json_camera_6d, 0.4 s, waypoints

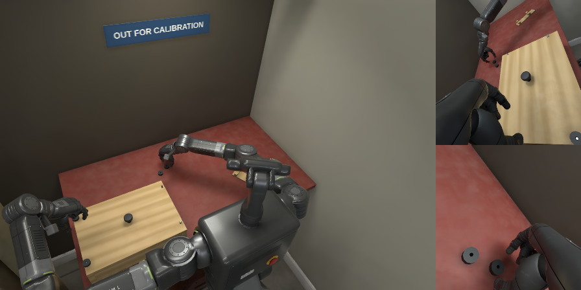R -273 92 1499, -9 71 70, -81 -46 37, 27, tips 15 17 124, 15 76 125, 6 43 75, -10 40 66, -22 39 59. L -497 274 986, -9 72 69, -59 52 -62, 28, tips 15 -17 124, 15 -77 126, 7 -43 74, -10 -40 66, -22 -39 60. Base. Camera 2026, 9 -71 -69
{"right": {"position": [-0.273, 0.092, 1.499], "rotation": [-0.581, 0.530, -0.617, -0.809, -0.458, 0.368], "gripper": 0.027, "thumb": [0.015, 0.017, 0.124], "index": [0.015, 0.076, 0.125], "middle": [0.006, 0.043, 0.075], "ring": [-0.010, 0.040, 0.066], "little": [-0.022, 0.039, 0.059]}, "left": {"position": [-0.497, 0.274, 0.986], "rotation": [0.805, 0.459, -0.377, -0.587, 0.524, -0.617], "gripper": 0.028, "thumb": [0.015, -0.017, 0.124], "index": [0.015, -0.077, 0.126], "middle": [0.007, -0.043, 0.074], "ring": [-0.010, -0.040, 0.066], "little": [-0.022, -0.039, 0.060]}, "base": [0.000, 0.000, 0.000]}

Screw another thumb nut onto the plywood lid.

{"right": {"position": [-0.277, 0.113, 1.519], "rotation": [-0.574, 0.536, -0.619, -0.815, -0.446, 0.370], "gripper": 0.027, "thumb": [0.015, 0.017, 0.124], "index": [0.015, 0.076, 0.125], "middle": [0.006, 0.044, 0.074], "ring": [-0.010, 0.040, 0.066], "little": [-0.022, 0.039, 0.060]}, "left": {"position": [-0.497, 0.274, 0.986], "rotation": [0.805, 0.458, -0.377, -0.587, 0.524, -0.617], "gripper": 0.028, "thumb": [0.016, -0.017, 0.124], "index": [0.015, -0.077, 0.126], "middle": [0.007, -0.043, 0.074], "ring": [-0.010, -0.040, 0.066], "little": [-0.021, -0.039, 0.060]}, "base": [0.000, 0.000, 0.000]}
